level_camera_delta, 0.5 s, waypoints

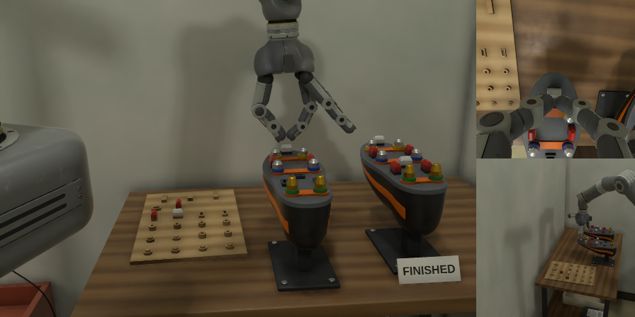R 88 229 906, 4 100 0, 100 -4 5, 0, tips 0 -14 175, 30 115 164, 0 9 177, -30 115 165. Base. Camera 427, -1 30 95, 100 3 0

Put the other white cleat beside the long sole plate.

R501491500500500500517t500492501i500509492m500510501r500509492 B500500500
